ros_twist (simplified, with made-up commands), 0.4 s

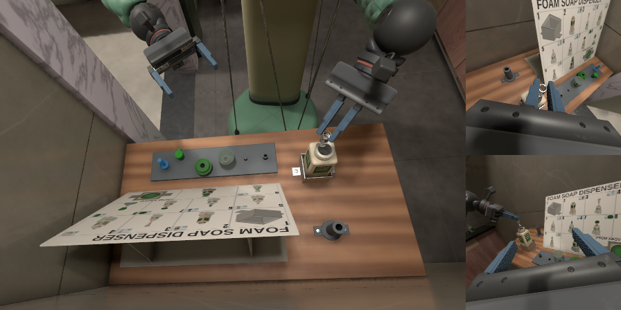R 391 -184 229, 74 66 -7, 67 -75 -1, 110. L 508 115 219, 65 -45 -61, -57 -82 0, 16. Camera 752 8 690, -36 -15 -92, -12 99 -12

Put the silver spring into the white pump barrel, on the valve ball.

right_twist: {linear: {x: -0.001, y: 0.000, z: 0.000}, angular: {x: 0.00, y: 0.00, z: 0.00}}
right_gripper: {position: 0.110}
left_twist: {linear: {x: 0.008, y: 0.014, z: -0.079}, angular: {x: 0.00, y: 0.01, z: 0.00}}
left_gripper: {position: 0.014}
